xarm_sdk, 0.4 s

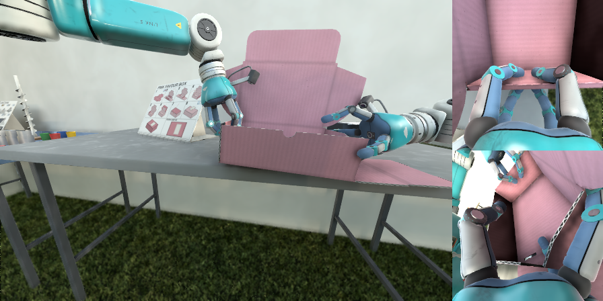R 524 -144 55, -1 98 -22, 3 -22 -98, 69, tips 0 -48 123, 89 0 113, 0 34 123, -91 0 111. L 536 76 66, -2 -27 -96, -73 -65 20, 16, tips 0 17 120, 16 0 120, 0 -13 119, -12 0 120. Base. Head 10 14. Camera 172 17 118, 95 17 -25, 18 -98 0
right.set_servo_cartesian([523.5, -144.2, 55.1, -102.7, -1.8, 0.9])
right.set_gripper_position(466)
right.move_thumb(0.0, -48.2, 123.3)
right.move_index(88.5, 0.0, 112.8)
right.move_middle(0.0, 34.4, 122.9)
right.move_ring(-90.9, 0.0, 111.2)
left.set_servo_cartesian([536.3, 76.2, 66.1, 168.1, -10.6, -46.3])
left.set_gripper_position(109)
left.move_thumb(0.0, 16.8, 119.7)
left.move_index(15.8, 0.0, 119.9)
left.move_middle(0.0, -12.8, 119.5)
left.move_ring(-12.1, 0.0, 119.5)
base.move(0.0, 0.0, 0.0)
head.move(10.2, 14.4)

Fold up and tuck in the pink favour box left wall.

right.set_servo_cartesian([524.0, -142.3, 51.6, -102.4, -1.7, 0.9])
right.set_gripper_position(471)
right.move_thumb(0.0, -48.0, 123.3)
right.move_index(86.2, 0.0, 114.4)
right.move_middle(0.0, 35.1, 121.7)
right.move_ring(-90.4, 0.0, 111.9)
left.set_servo_cartesian([535.7, 77.9, 77.5, 155.1, -22.1, -42.8])
left.set_gripper_position(31)
left.move_thumb(0.0, -4.3, 105.3)
left.move_index(-14.4, 0.0, 94.8)
left.move_middle(0.0, 17.1, 96.1)
left.move_ring(16.6, 0.0, 95.3)
